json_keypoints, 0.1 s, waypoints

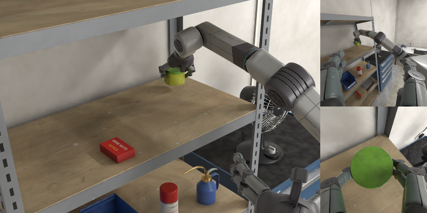R 582 -797 1470, 21 -65 -73, -95 -31 0, 67, tips 0 -46 146, 12 38 146, -12 39 147. L 349 78 1640, -8 -99 -7, -98 9 -15, 126, tips 0 75 145, 12 -74 147, -12 -74 147. Camera 480 660 2048, 10 -89 -44, -99 -10 -3
{"right": {"points": [556.1, -718.9, 1558.1, 623.1, -783.3, 1470.5, 540.0, -810.1, 1470.1], "thumb": [0.0, -46.2, 145.5], "index": [11.5, 37.6, 146.5], "middle": [-11.5, 38.7, 146.7]}, "left": {"points": [358.1, 197.0, 1648.4, 276.9, 84.0, 1629.1, 420.8, 71.3, 1650.9], "thumb": [0.0, 75.2, 145.4], "index": [11.5, -74.1, 146.5], "middle": [-11.5, -74.1, 146.5]}}

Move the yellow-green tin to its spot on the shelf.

{"right": {"points": [589.2, -683.0, 1568.1, 654.5, -744.5, 1480.3, 586.6, -772.4, 1480.1], "thumb": [0.0, -19.7, 141.7], "index": [11.5, 17.1, 142.5], "middle": [-11.5, 19.2, 143.5]}, "left": {"points": [359.1, 196.9, 1648.0, 277.9, 83.8, 1628.8, 421.8, 71.2, 1650.7]}}
